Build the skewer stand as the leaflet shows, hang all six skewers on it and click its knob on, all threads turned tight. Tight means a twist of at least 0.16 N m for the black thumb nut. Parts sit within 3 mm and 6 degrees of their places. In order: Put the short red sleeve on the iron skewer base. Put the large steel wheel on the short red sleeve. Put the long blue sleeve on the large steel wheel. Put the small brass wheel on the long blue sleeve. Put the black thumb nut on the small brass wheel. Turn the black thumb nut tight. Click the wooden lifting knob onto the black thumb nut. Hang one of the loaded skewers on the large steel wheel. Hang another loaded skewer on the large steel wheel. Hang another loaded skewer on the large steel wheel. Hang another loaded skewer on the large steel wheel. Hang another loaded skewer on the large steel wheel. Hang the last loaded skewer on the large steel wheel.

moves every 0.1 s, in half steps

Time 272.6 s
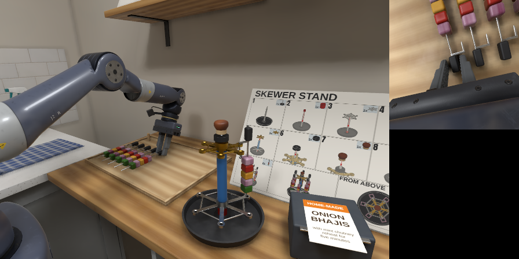C517 R463586450473590467423500564024e440503399

hold
hold
hold
hold
hold
R501492496
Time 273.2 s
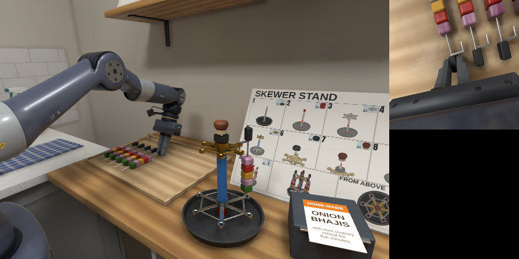C517 R463586450473591468423499564013e441502399

R501482496500500498500
R500468488503500496500
R497458475507500495500
R496448453511500491500
R495444433516500488500
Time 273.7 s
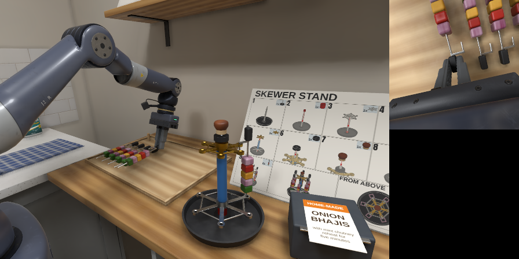C517 R463576443478594474423500564013e438488393

R495442417518500484500
R498444407520498483500
R501446401520498483500
R505448404520500483500
R510448405520500483500
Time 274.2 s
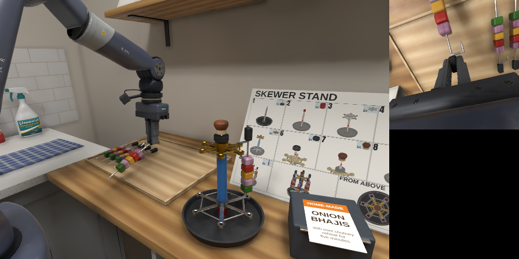C517 R463562421493599492423500563013e427457366

R514448405520500483500
R520446406520500483500
R524446410520500483500
R530448411520500483500
R534448412520498483500
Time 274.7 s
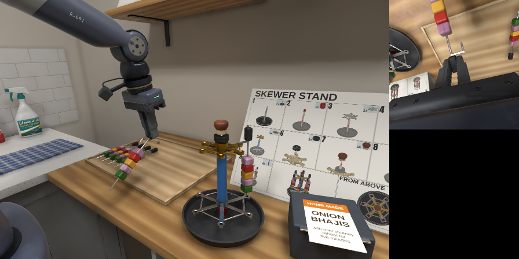C517 R471546393512598516422499563013e412444338

R537448414520498483500
R543448415520500483500
R549450420520500483500
R555450422520500483500
R560450425520500483500
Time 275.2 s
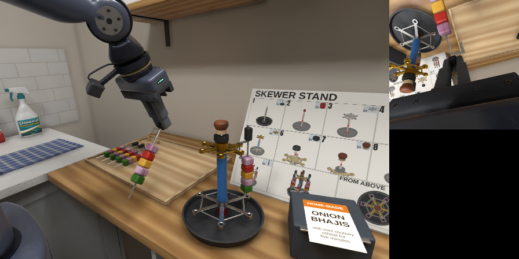C517 R483534373526591534422499562013e397442324

R564452428520500483500
R572454431522500483500
R577456433523500481500
R585458438521500481500
R588464445521500481500
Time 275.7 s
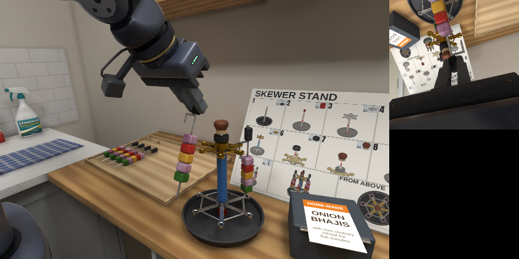C517 R505520353541574553422499562013e402442324

R593474452523500481500
R596486460523500481500
R587510479523498481500
R573532495523498481500
R545550512522500483500
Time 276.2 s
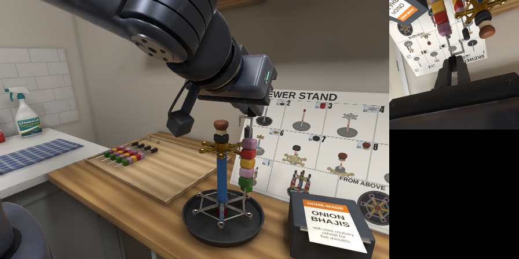C517 R527521346551555567421500561013e424446319

R517558522518502484500
R499548522513502490500
R492532517509500493500
R491514509
R496504503
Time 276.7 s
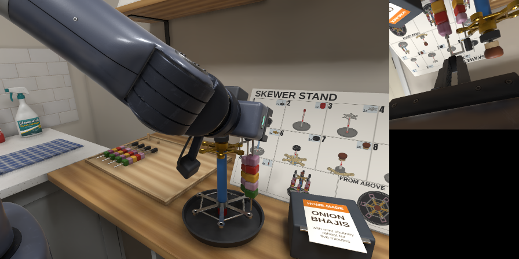C517 R529532350556542572421500561013e434449318

hold
hold
R498500500
hold
R496500501
R496500503
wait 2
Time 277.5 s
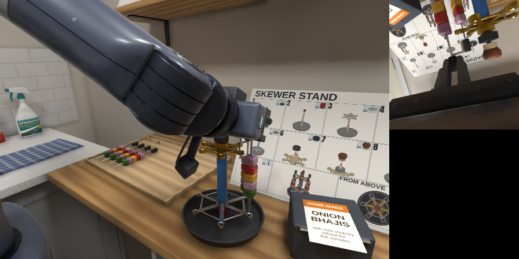C517 R528532351555542572421500561013e433449318

R500500500
hold
R500502500
R498504500500502500500
R498508500
R498512502
R500516502
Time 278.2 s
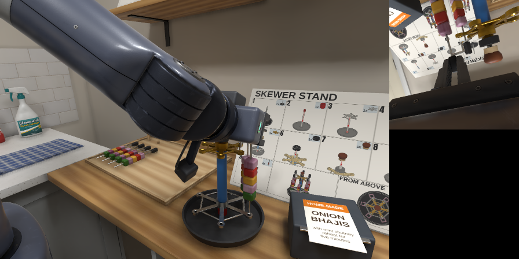C517 R528534351556543571422500562013e434450318

R500518500
R500520500
R498520500
R498514500
R498508500
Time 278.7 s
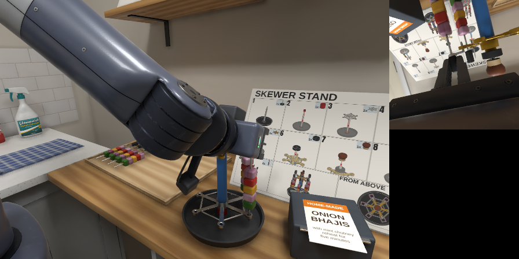C517 R528539351556542571422500562013e438451318

hold
hold
R500500500
hold
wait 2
R498498500500500500510
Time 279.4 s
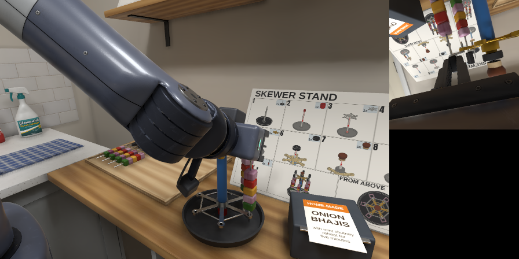C517 R528540351556543571422500562013e438452318

R498498500500500500507
hold
R500500500
R500496500500500500510
R500486500
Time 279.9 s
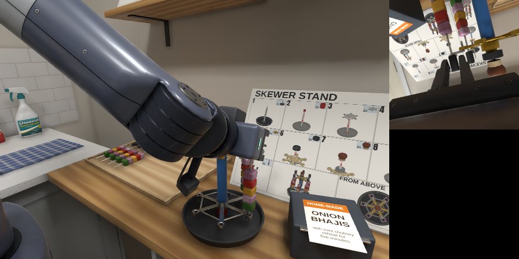C517 R528539351556543571422500562020e438451318

R498470502500500500511
R495454505
R490442515498500500500
R482438530498500502500
R469450550493500505500
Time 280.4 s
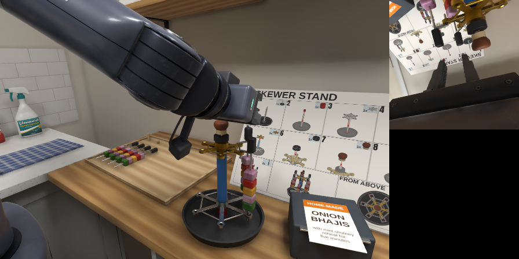C517 R526527354556544571422500562031e428447320

R457472569489498511500
R447494580482498516500
R443514581475500521500
R443524579473500523500
R447530578473500523500
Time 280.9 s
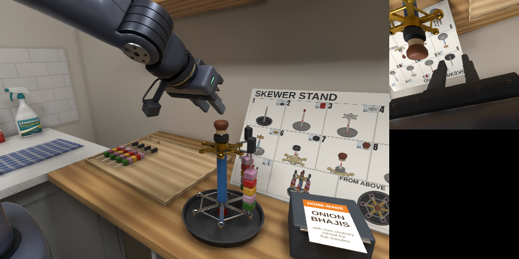C517 R512526375547564561421499562031e414443327

R450534576473500523500
R450536574473500523500
R448538574473502523500
R448540574473502523500
R448544574471500524500
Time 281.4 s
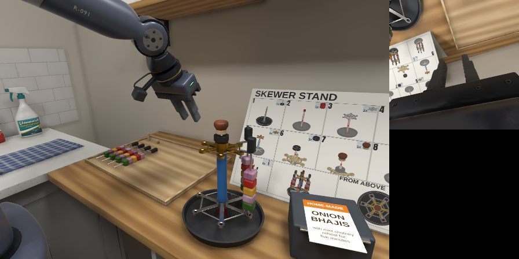C517 R496538399530587538422499562031e415444334

R448546572471500524500
R448546572471502522500
R448546572473502523500
R446548574471502524500
R448548572471500524500
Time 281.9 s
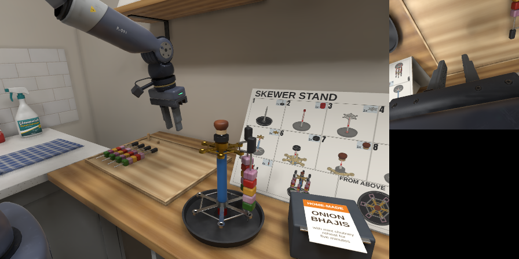C517 R483550417511598514422500563031e425451354

R448546572473500525500
R448546572473502525500
R446548572473502525500
R446548574473500525500
R448548572475500521500
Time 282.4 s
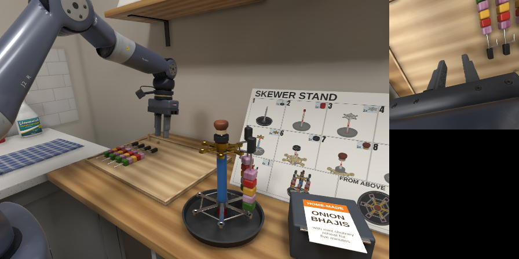C517 R467564440487598484423500564031e433470379

R450550572480500517500
R453550566486500514500
R458548559491500509500
R468538546
R480526532
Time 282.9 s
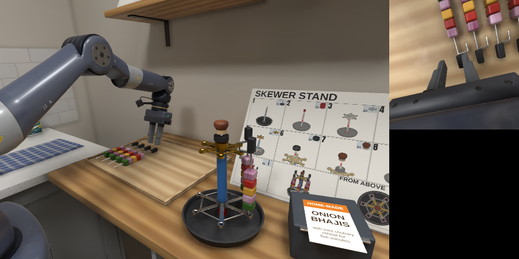C517 R455577455478594473423500564031e434492397

R490514517
hold
hold
R501498496
R500498498500500500500
